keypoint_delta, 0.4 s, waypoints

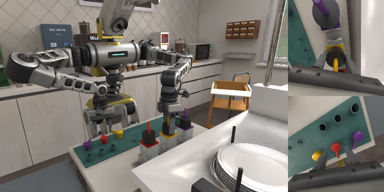R -204 409 757, 0 100 0, -93 0 -37, 54. L 95 350 668, 0 100 0, 23 0 -97, 51. Base. Camera 1279, -1 30 95, 100 2 0

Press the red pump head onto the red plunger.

L500501500446500516554500484 B500500500
